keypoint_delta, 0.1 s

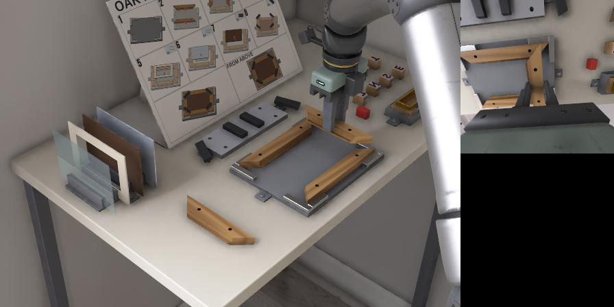R 200 747 1110, 0 100 0, 69 0 72, 25. Camera 1665, 0 60 80, 100 0 0

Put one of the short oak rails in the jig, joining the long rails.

R513513515517500520483500484
